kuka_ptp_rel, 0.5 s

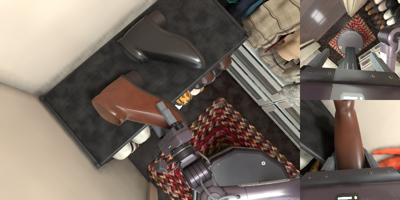R joints -7 -6 -12 92 65 -3 -61, 499 -353 1000, 58 -79 -19, -31 -43 85, 66. L joints 150 10 -125 135 -35 30 -149, 295 35 1170, 0 0 -100, 0 -100 0, 110. Torso joints 884. Camera 508 -280 1912, 1 -12 -99, -100 -7 -1

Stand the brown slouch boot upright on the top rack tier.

R: PTP_REL {A1 4.16, A2 0.64, A3 9.20, A4 -1.12, A5 -12.68, A6 -6.21, A7 23.46}
R: GRIP(56.7)
L: PTP_REL {A1 0.04, A2 0.03, A3 0.05, A4 0.06, A5 -0.01, A6 0.01, A7 0.05}
